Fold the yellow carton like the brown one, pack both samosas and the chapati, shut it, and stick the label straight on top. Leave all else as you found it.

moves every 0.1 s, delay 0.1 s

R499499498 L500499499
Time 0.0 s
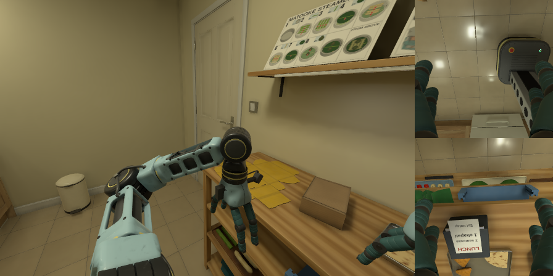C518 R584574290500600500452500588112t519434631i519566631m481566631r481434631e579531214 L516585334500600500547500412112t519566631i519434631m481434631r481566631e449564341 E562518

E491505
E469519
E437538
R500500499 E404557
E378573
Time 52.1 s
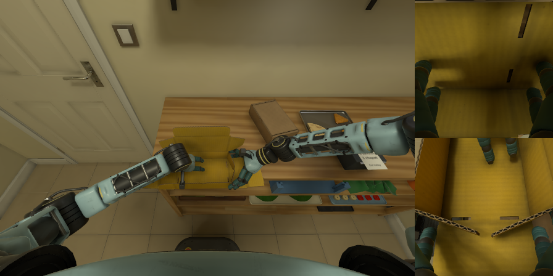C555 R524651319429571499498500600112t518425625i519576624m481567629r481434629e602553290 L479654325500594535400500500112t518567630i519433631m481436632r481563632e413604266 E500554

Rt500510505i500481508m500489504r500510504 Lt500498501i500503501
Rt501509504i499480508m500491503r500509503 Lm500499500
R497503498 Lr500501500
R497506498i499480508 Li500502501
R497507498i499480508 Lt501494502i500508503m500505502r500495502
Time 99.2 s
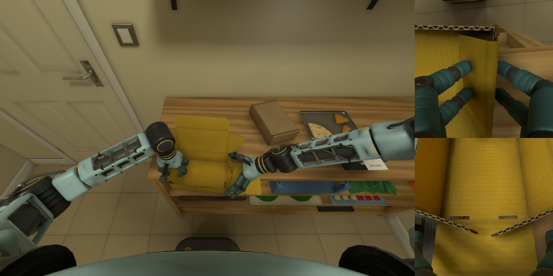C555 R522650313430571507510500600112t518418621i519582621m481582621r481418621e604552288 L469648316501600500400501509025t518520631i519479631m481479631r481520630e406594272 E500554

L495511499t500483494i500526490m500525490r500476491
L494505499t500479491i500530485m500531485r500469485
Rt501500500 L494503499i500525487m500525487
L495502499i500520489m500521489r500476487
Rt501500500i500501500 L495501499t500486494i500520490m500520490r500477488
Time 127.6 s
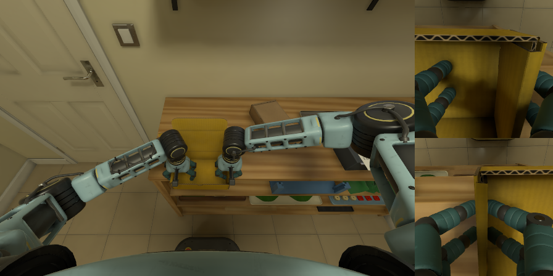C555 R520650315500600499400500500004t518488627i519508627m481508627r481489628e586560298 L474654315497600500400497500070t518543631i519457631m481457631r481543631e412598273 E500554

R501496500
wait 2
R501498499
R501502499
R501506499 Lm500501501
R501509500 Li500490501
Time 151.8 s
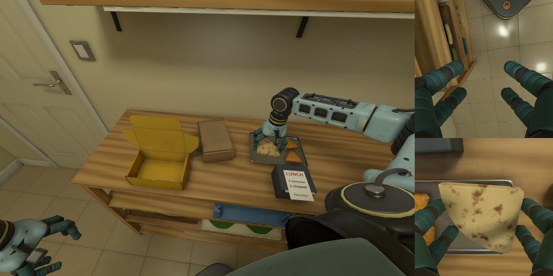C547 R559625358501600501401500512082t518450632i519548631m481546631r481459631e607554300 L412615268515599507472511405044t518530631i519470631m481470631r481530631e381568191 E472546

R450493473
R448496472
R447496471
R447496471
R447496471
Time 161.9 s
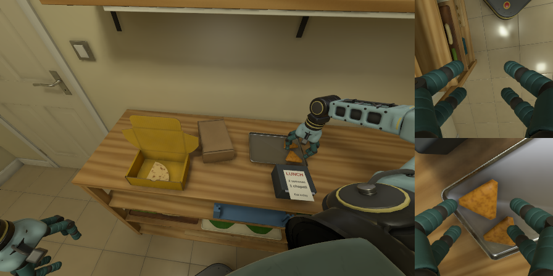C547 R597637360500600500420500560058t518463631i519537631m481537631r481463631e611548293 L412615268515599507472511405044t518530631i519470631m481470631r481530631e381568191 E472546

R501528497
R500524498
R500520498
R500512499
R500505499
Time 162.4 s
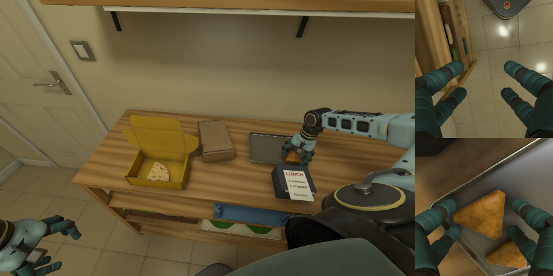C547 R597647360500600500420500560058t518463631i519537631m481537631r481463631e610552295 L412615268515599507472511405044t518530631i519470631m481470631r481530631e381568191 E472546

hold
Rt500506500i500494500m500494500r500506500
Rt500512500i500488500m500488500r500512500
Rm500488500r500512500
Rt500512500i500488500m500488500r500511500
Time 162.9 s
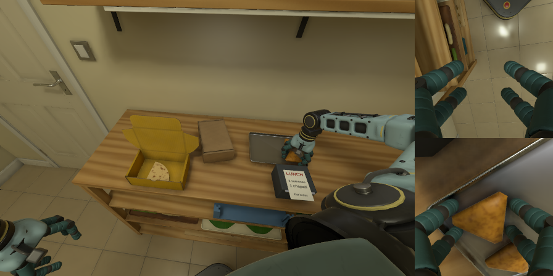C547 R598647360500600500420500560045t518470631i519532632m481530631r481470631e610552296 L412615268515599508472511405044t518530631i519470631m481470631r481530631e381568191 E472546

Rt500501499i500497499m500497499r500503499
Rt500501499i500496499m500496499r500504499
Rt500500499
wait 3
R500495499
R500487499
R498471500
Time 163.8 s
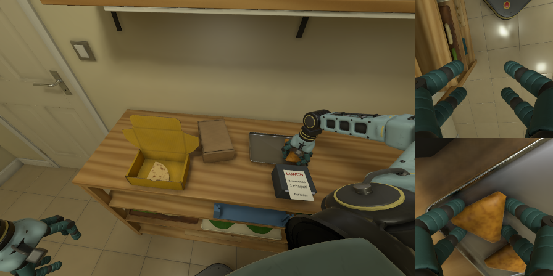C547 R597647360500600500420500560043t519471631i519531631m481529631r481470631e610551295 L412615268515599507472511405044t518530631i519470631m481470631r481530631e381568191 E472546

R495457499
R489448497
R482447495
R468456491500501500500
R454469486 L500500499
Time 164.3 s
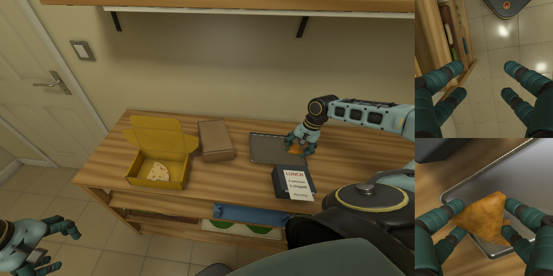C547 R593628359500600501420500560043t519471631i519531631m481529631r481470631e612544290 L412615268515599507472511405044t518530631i519470631m481470631r481530631e381568191 E472546

R443482482
R437492479
R434497478
R434499477
R433499478499501501500
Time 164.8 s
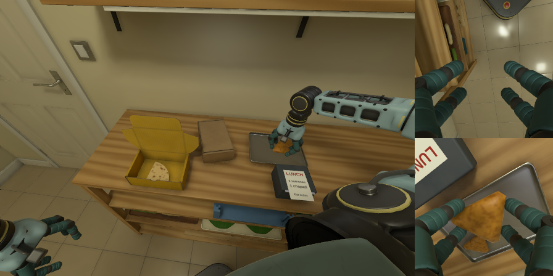C547 R568622352501600501421500561043t519471631i519531631m481529631r481470631e611546293 L412615268515599507472511405044t518530631i519470631m481470631r481530631e381568191 E472546

R434499478
R434499478500501501500
R434499478
R434499477e471532532
R434499478500501500500e465532534
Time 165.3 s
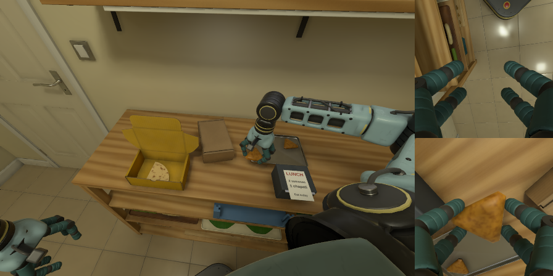C547 R537622341501600500422500562043t519471631i519531631m481529631r481470631e603559304 L412615268515599507472511405044t518530631i519470631m481470631r481530631e381568191 E472546

R434498479
R433499479
R433499482500501501500
R432499486
R432499491
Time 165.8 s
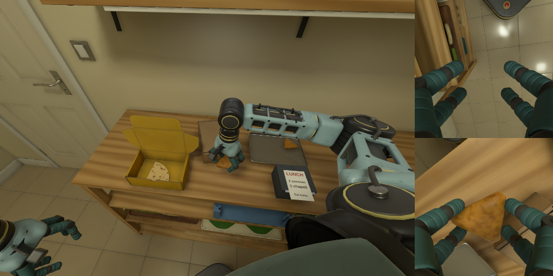C547 R511622334501600500422501563043t519471631i519531631m481529631r481470631e583572318 L412615268515599507472511405044t518530631i519470631m481470631r481530631e381568191 E472546

R432500496
R432500500500501501500
R432500503
R432500504
R433501505
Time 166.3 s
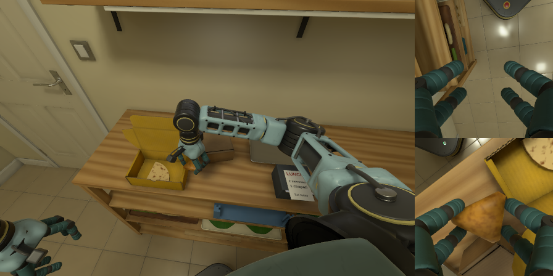C547 R482622333501600499423501564043t519471631i519531631m481529631r481470631e553578324 L412616267515599507472511405044t518530631i519470631m481470631r481530631e382568190 E472546

R435503506501501501500e435493497
R439505507
R448511509
R460515510
R477513508
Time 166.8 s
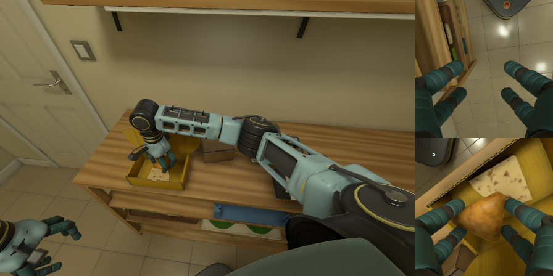C547 R456625336502600499424502565043t519471631i519531631m481529631r481470631e528575321 L413616267515599507472511405044t518530631i519470631m481470631r481530631e382568190 E472546

R490507505
hold
hold
R502500500
hold
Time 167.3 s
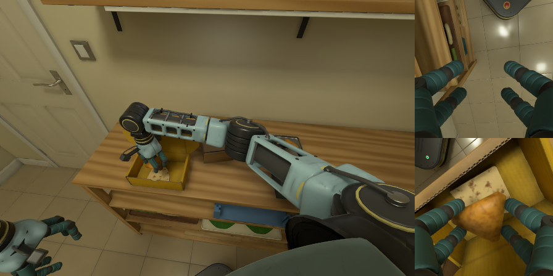C547 R451627338501600500424500565043t519471631i519531631m481529631r481470631e525575319 L413616267515599508472511405044t518530631i519470631m481470631r481530631e382568190 E472546

hold
hold
R503500500
R504500500
hold
R502499500
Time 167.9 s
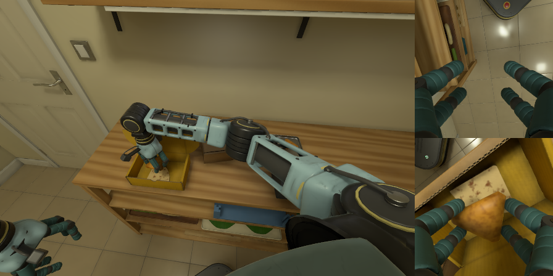C547 R451628338500600500424500565043t519471631i519531631m481529631r481470631e526576320 L413616267515599508472511405044t518530631i519470631m481470631r481530631e382568190 E472546

hold
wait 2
R501511500
R500523501
R499531501
R499531501
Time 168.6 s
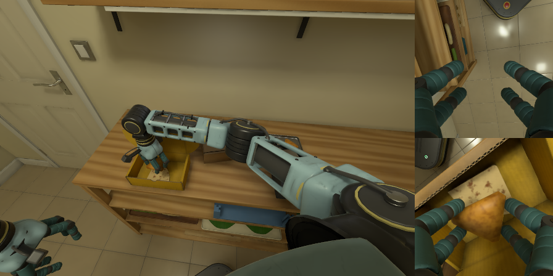C547 R451634338501600500424501565043t519471631i519531631m481529631r481470631e525578318 L413616267515599508472511405044t518530631i519470631m481470631r481530631e382568190 E472546

R500526501
R501521500
R501516500
R501513499
R501509499t500499500i500499499m500499499r500502499
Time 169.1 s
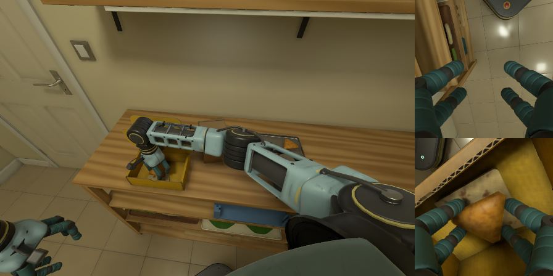C547 R450643339501600500424500565043t519471631i519531631m481529631r481470631e523581316 L413616267515599508472511405044t518530631i519470631m481470631r481530631e382568190 E472546

R502504499t500496501i500502500m500504500r500497500
Rt500494500i500505500m500507500r500494500
Rt500494500i500505500
Rr500496500
hold
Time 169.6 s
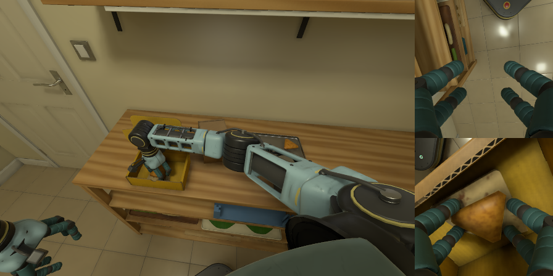C547 R451644339500600500424500565054t519465631i519535631m481535631r481465631e523581316 L413616267515599508472511405044t518530631i519470631m481470631r481530631e382568190 E472546

hold
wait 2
R500479498
R501460496500499501500
R508448494e512483514
R519450493500498500500
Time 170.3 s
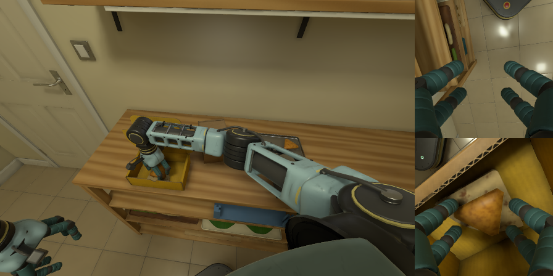C547 R450636338500600500424500564056t519464631i519536631m481536631r481464631e526578318 L413616267515599508472512405044t518530631i519470631m481470631r481530631e382568190 E472546

R537463493500497500500
R554478494499496500500m500501500
R565489495499495499500
R570494495499495499500
R571496495499495499500
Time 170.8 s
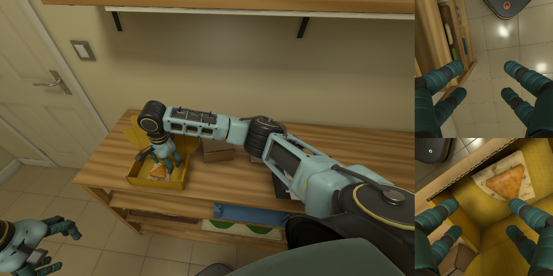C547 R468624336499600501420499560056t519464631i519536631m481536631r481464631e547578324 L413616267515599508472512405044t518530631i519470631m481470631r481530631e382568190 E472546

R571496495499495499500t500499500i500501500r500499500
R570496496499495499500
R570497500499495499500e565487488
R570498506499495498500e562481485
R569499512499495499500
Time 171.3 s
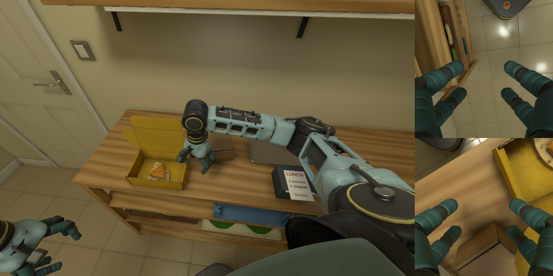C547 R501622335499600501416499554057t519463631i519536631m481536631r481463631e576574320 L412616268515599508472512405044t518530631i519470631m481470631r481530631e382568190 E472546

R567500519499496499500
R565500525500496499500
R563500528500496499500
R562501530500496499500
R561501531500497499500
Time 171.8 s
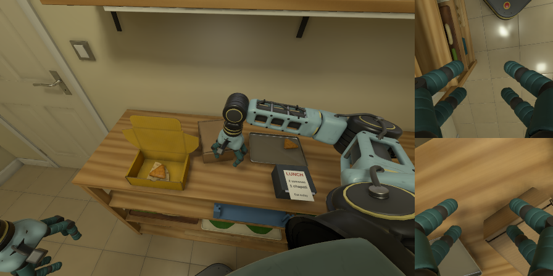C547 R525622345499600500413499549057t519463631i519537631m481536631r481463631e596564310 L412616268515599508472512405044t518530631i519470631m481470631r481530631e381568191 E472546

R561501531500497499500
R561500531500497499500
R561500531501497500500
R561500531501496500500
R561501530501496499500
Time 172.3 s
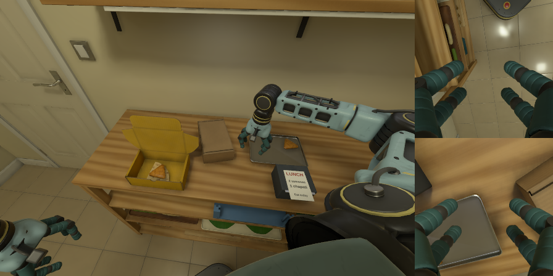C547 R551623359499600500410499544057t519463631i519537631m481536631r481463631e604557303 L412616268515599508472511405044t518530631i519470631m481470631r481530631e381568191 E472546

R561501530500497499500
R561501530501497499500
R560500530501497499500
R560501530501496499500
R557506526
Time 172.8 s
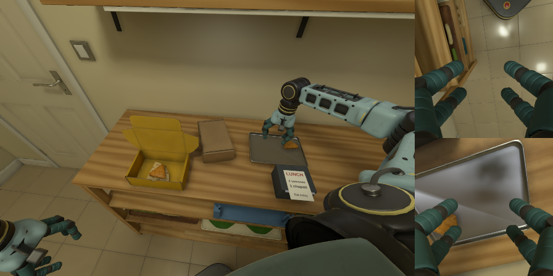C547 R577623372499600500408500540057t519463631i519537631m481536631r481463631e605556302 L412615268515599508472511405044t518530631i519470631m481470631r481530631e381568191 E472546

R554513521500498499500
R547522513
R539526507501499499500
R525521502
hold
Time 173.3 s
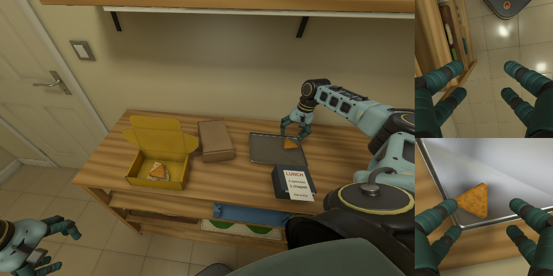C547 R598631380499600500407499537057t519463631i519537631m481536631r481463631e602561305 L412615268515599507472511405044t518530631i519470631m481470631r481530631e381568190 E472546

hold
R500500498
hold
hold
hold
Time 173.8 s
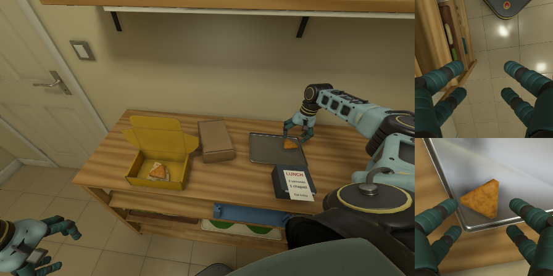C547 R600633380500600500407500537057t519463631i519537631m481536631r481463631e602561305 L412615268515599507472511405044t518530631i519470631m481470631r481530631e381568191 E472546

hold
R498499498
hold
R498499498
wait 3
R500513498
